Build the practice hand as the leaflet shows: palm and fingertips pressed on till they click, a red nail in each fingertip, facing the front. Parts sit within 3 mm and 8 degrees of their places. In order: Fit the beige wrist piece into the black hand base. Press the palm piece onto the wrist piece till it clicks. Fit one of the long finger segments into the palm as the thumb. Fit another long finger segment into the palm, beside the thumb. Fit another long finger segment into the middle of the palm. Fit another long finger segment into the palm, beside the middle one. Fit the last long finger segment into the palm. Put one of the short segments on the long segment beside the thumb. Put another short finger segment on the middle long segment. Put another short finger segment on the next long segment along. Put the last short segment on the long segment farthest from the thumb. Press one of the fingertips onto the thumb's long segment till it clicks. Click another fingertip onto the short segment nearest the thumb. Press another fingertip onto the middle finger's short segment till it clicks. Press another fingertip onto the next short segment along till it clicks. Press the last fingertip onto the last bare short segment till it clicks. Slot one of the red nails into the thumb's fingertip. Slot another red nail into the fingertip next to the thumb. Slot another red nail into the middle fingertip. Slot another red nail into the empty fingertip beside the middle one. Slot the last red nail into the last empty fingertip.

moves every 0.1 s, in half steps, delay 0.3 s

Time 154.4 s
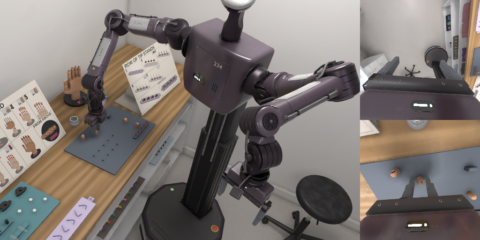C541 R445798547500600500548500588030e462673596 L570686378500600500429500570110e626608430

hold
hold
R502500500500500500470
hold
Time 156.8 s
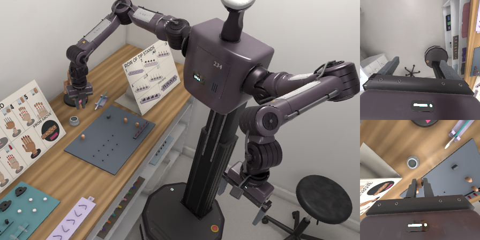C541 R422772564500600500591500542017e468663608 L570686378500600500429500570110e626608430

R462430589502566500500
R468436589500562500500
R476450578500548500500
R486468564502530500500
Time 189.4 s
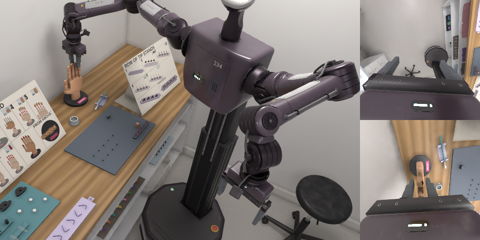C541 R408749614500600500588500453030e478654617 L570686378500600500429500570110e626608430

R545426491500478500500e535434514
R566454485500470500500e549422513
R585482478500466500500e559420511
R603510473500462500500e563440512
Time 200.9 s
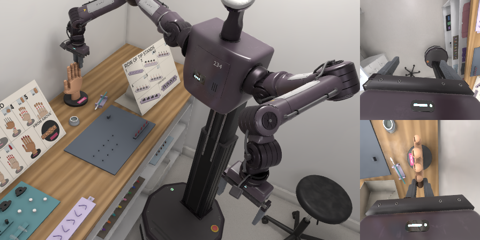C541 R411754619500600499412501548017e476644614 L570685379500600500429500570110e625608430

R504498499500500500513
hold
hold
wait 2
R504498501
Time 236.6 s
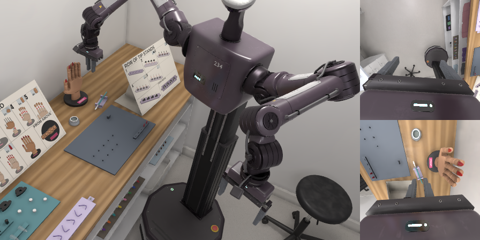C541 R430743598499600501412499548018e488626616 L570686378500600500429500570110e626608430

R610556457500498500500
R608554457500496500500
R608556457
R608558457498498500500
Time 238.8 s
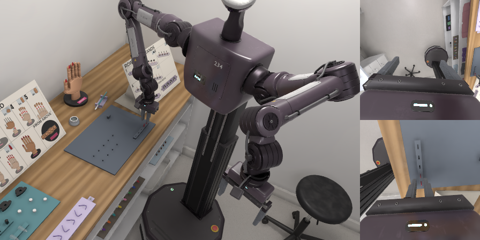C541 R503789568500600500410500543018e474663614 L570686378500600500429500570110e625608430

R502514502500498500500
R502526502
R502528502
R502526502
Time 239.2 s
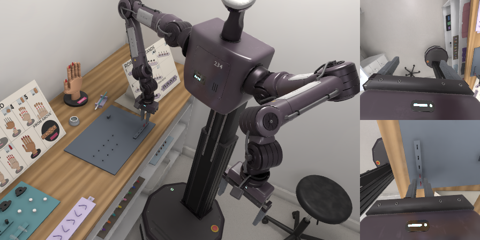C541 R503790568500600500409500542018e474663614 L570686378500600500429500570110e625608430

R502520500
R502512500
R500504502
hold
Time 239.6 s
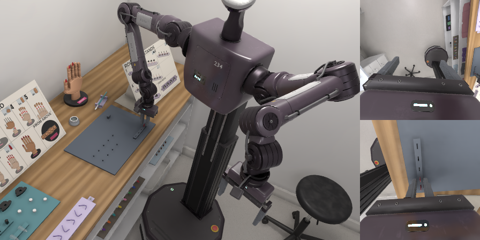C541 R503796568500600500409500542018e473668613 L570686378500600500429500570110e625608430

hold
R502500502500500500482
hold
hold
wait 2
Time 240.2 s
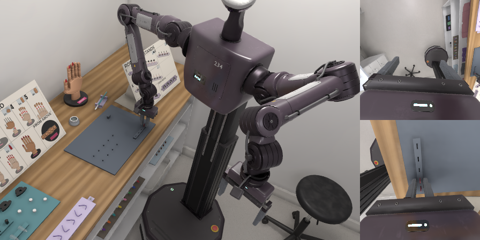C541 R503797568500600500409500542018e473670612 L570686378500600500429500570110e625608430

hold
hold
hold
R502480500
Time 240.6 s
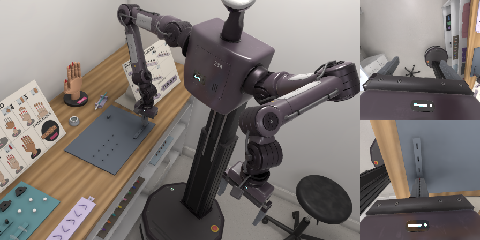C541 R503797568500600500409500542001e473670612 L570686378500600500429500570110e625608430

R500456502
R489430508
R474412513
R452406525500502500500e532388518
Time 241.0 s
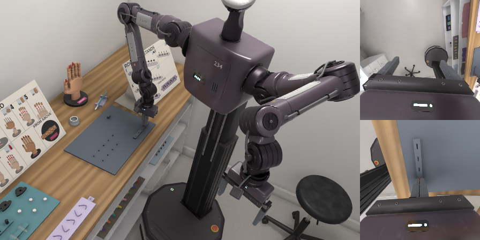C541 R503794568500600500409500542001e473668613 L570686378500600500429500570110e625608430

R429408536
R415418545500502500500
R408428550500504500500
R400438553
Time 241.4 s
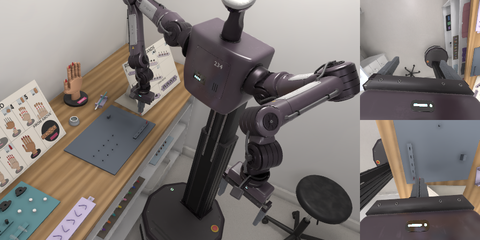C541 R494775572500600500409500543001e477648616 L570686378500600500429500570110e625608430

R394444553500502500500
R394448553500502500500e527474501
R394450553500502500500e516486501
R394452554500502500500e502494498
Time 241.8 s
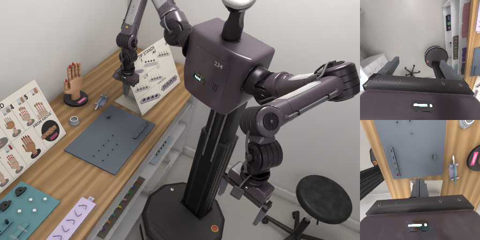C541 R473759582500600500410500544001e489626617 L570686378500600500429500570110e625608430

R396452554500504500500e491500496
R396454552e482508493
R394454553502502502500
R394456553502502502500
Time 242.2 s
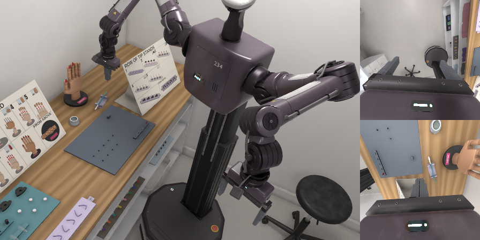C541 R452749593500600500411500546001e493622617 L570686378500600500429500570110e625608430

R400460551500502500500
R413470545500502500500
R430482538500502502500
R452498527
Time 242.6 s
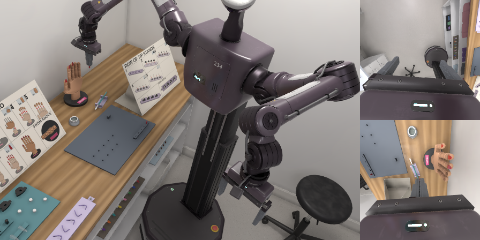C541 R428739604500600500412500547001e488624615 L570686378500600500429500570110e625608430

R473510517
R491514508
R500510502
R502504500
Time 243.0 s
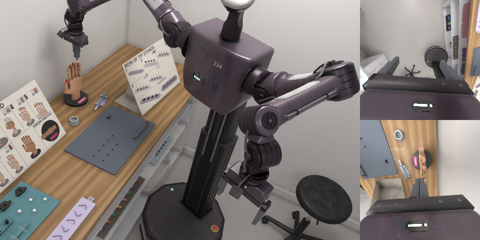C541 R411736612500600500413500549001e479630611 L570685378500600500429500570110e626608430

hold
hold
hold
hold
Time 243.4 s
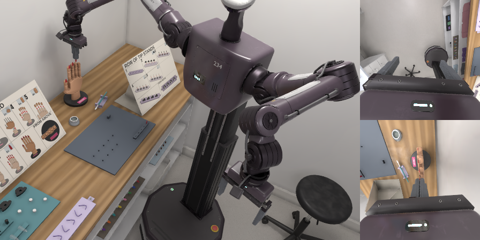C541 R409738613500600500413500549001e478632611 L570686378500600500429500570110e626608430

hold
R508496499
hold
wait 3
R502504500
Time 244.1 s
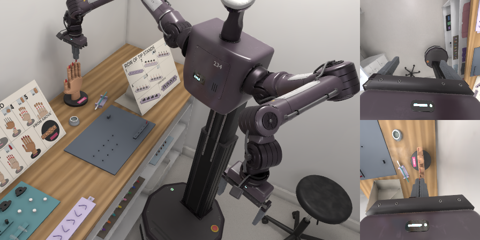C541 R409738613500600500413500549001e478632611 L570686378500600500429500570110e626608430

R502510500
R504512501
R504510501
R500508502
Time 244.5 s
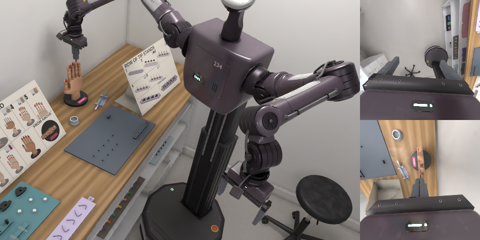C541 R409739613500600500413500549001e478632611 L570686378500600500429500570110e625608430

R498506502
R500504502
R502504500
R504506499
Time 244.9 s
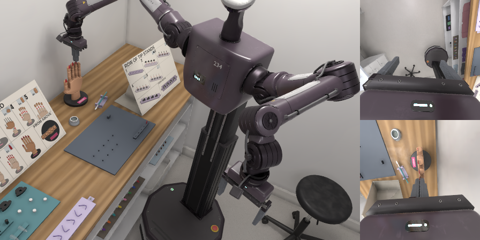C541 R409742613500600500413500549001e477634611 L570686378500600500429500570110e625608430

R504506499
R504506499
R504504499
hold
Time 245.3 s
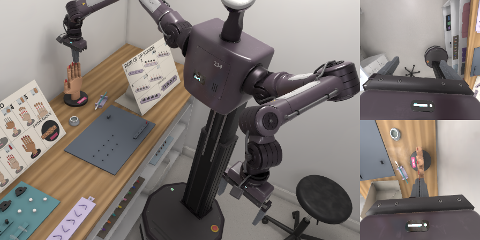C541 R409743613500600500413500549001e476635611 L570686378500600500429500570110e626608430

hold
R504498499500500500517
hold
hold
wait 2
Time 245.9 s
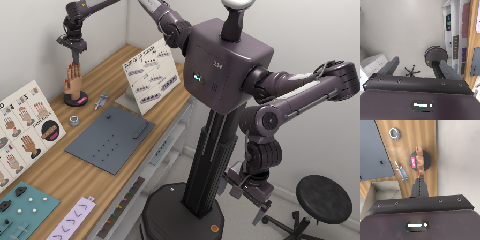C541 R409744613500600500413500549001e476636611 L570686378500600500429500570110e625608430

hold
hold
hold
R504480501
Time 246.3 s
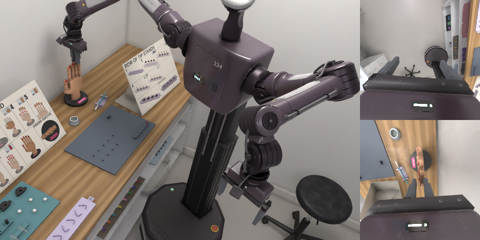C541 R409745613500600500413500549018e476636611 L570686378500600500429500570110e625608430

R507464497
R523466483
R543478470
R567498455500498500500
R587520443
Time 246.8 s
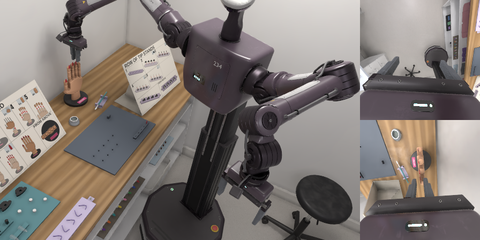C541 R409741613500600500413500549018e477634611 L570685379500600500429500570110e626608430

R598536437500498500500
R602544436
R605550440500498498500e515502514
R606552446500496498500e506508511
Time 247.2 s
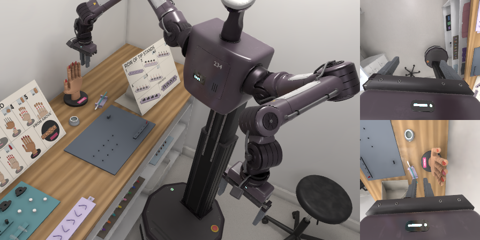C541 R425742601500600500412500548018e484626614 L570686378500600500429500570110e626608430

R606552449e499510506
R610554455498498500500e493516503
R611554461498496500500
R611554465
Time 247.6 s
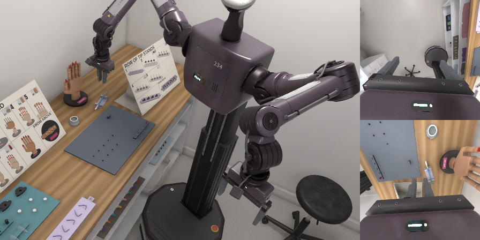C541 R448753588500600501411500546018e488626616 L570686378500600500429500570110e625608430

R613556471500498500500
R613556475500498500500
R612556479
R609558484500498500500
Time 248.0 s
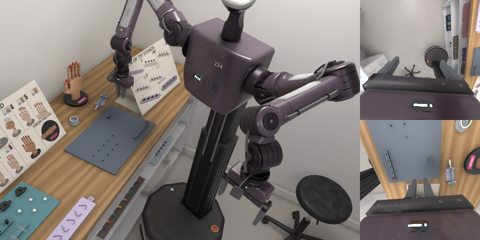C541 R473766580500600500410500544018e485630617 L570686378500600500429500570110e625608430

R592554489500496500500
R572548493
R548540497
R528532499
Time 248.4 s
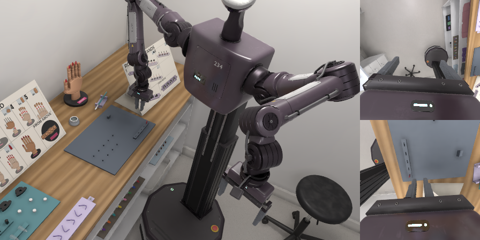C541 R497779575500600500409500542018e478644616 L570686378500600500429500570110e625608430

R514524499
R504516501
R502508500
hold
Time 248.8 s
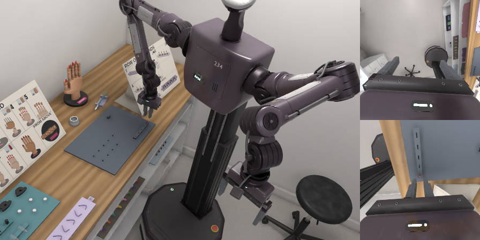C541 R506787574500600500409500542018e475658615 L570686378500600500429500570110e625608430

hold
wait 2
R500500502
R499500504
hold
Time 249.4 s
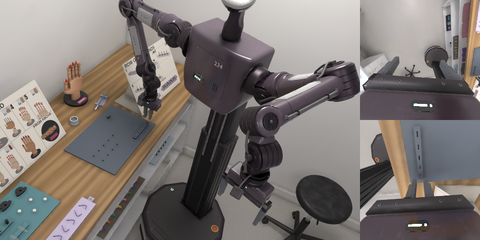C541 R506789574500600500409500542018e474660614 L570686378500600500429500570110e625608430

R500500502
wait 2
R502512502
R502526502498500500500
R502528500
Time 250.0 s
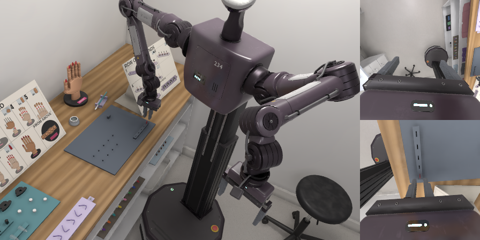C541 R506789574500600500409500542018e474660615 L570686378500600500429500570110e625608430

R502524502
R502518502
R502512502
hold
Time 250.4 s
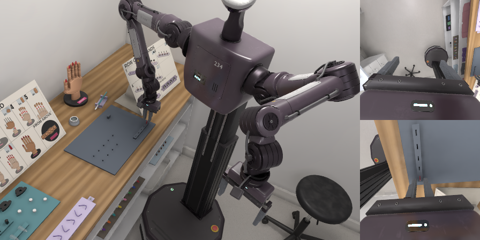C541 R506794574500600500409500542018e474664614 L570686378500600500429500570110e625608430

hold
R502500502500500500482
hold
hold
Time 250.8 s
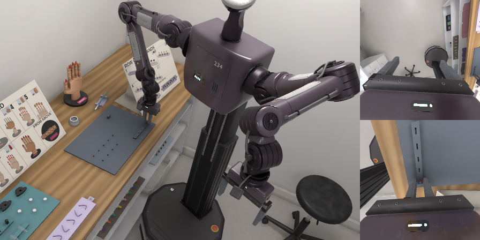C541 R506797574500600499409500542018e474667614 L570686378500600500429500570110e625608430

hold
hold
hold
hold
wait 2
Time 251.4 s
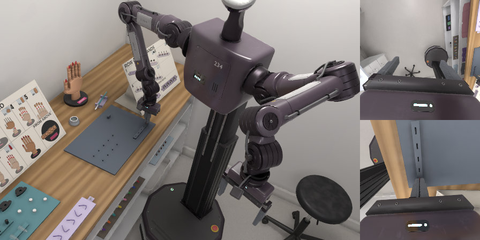C541 R506797574500600500409500542001e474667614 L570686378500600500429500570110e625608430

hold
R504500499
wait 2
R504480499
R500456500
R488430502
R471412506500502500500
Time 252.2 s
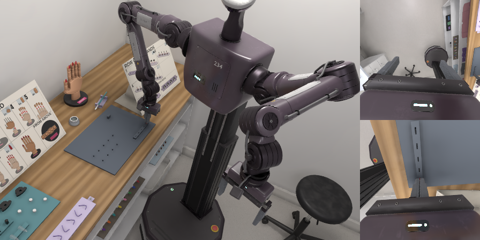C541 R506797574500600500409500542001e474667614 L570686378500600500429500570110e625608430

R445406512500504500500
R420410517e542382508
R404422522500502500500
R395432528500504500500
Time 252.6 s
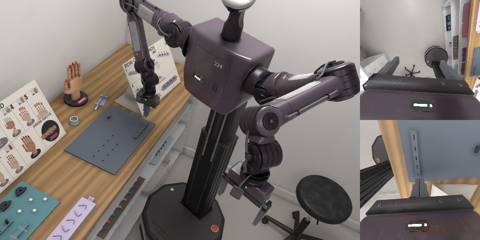C541 R503783574500600500409500542001e475652615 L570686378500600500429500570110e625608430

R390440533
R389448537500504500500
R388452541
R388452545500502500500
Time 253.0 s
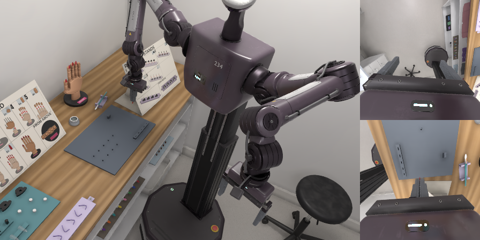C541 R482765579500600499410500544001e485629616 L570686378500600500429500570110e625608430

R392454553500504500500
R397456558e498502498
R398456562500502502500e491508498
R400456566502502502500e480512494
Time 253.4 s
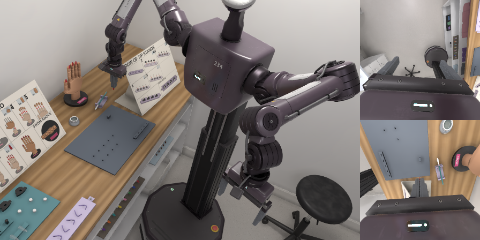C541 R457753588500600500411500546001e490622615 L570686378500600500429500570110e625608430

R405460571502502500500
R410466572500504500500
R423474565
R439486554
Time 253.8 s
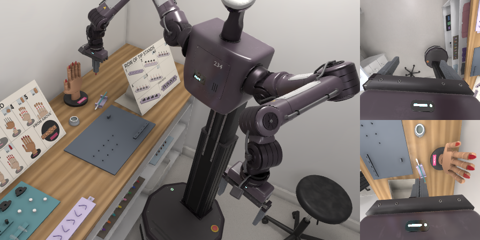C541 R433744601500600500412500548001e488622614 L570685378500600500429500570110e625608430

R460500538
R478510524
R492514512
R501512504
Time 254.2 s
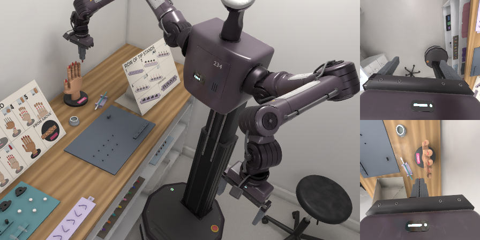C541 R415738615501600500413501550001e481627612 L570686378500600500429500570110e625608430

R504506499
hold
hold
hold
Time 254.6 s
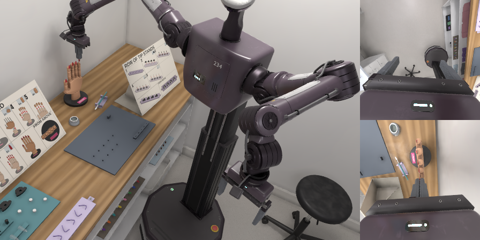C541 R412741619500600500413500550001e478631611 L570686379500600500429500570110e626608430

hold
R504496499
hold
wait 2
R506502499
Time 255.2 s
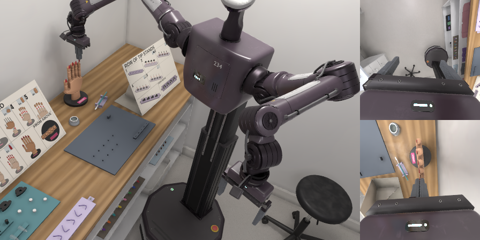C541 R412741618500600500413500550001e478631611 L570686378500600500429500570110e626608430

R506508499
R504512501
R502510502
R502508502
R500506502
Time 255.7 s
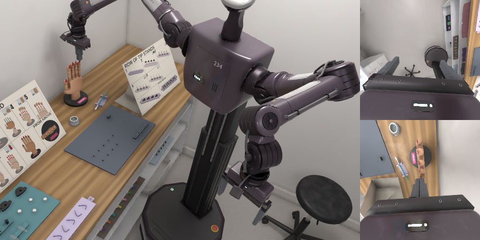C541 R412743618500600500413500550001e478632611 L570686378500600500429500570110e626608430

R500504502
R502504502
R504504499
R504506499
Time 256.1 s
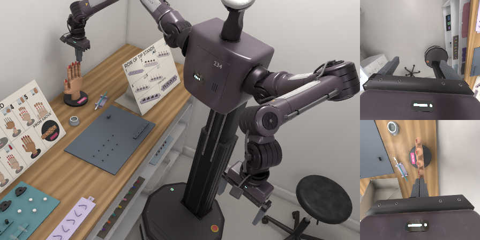C541 R412745619500600500413500550001e477634611 L570686378500600500429500570110e625608430

R506506499
R504504499
hold
hold
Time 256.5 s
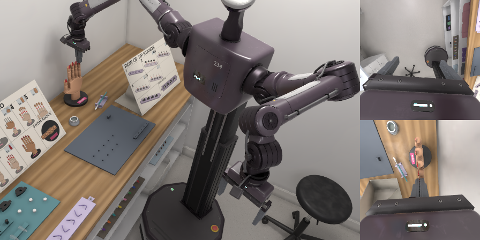C541 R412746619500600500413500550001e477635611 L570686378500600500429500570110e626608430

hold
R504498499500500502517
hold
R504498499500500500500
hold
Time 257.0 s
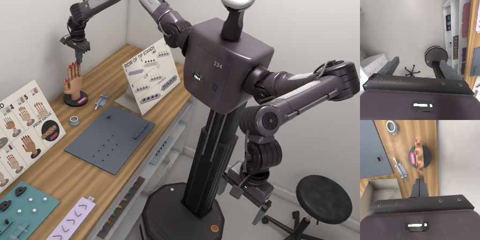C541 R412747619500600500413500550001e477635611 L570686378500600500429500570110e626608430

hold
hold
hold
hold
R504480501500500500512
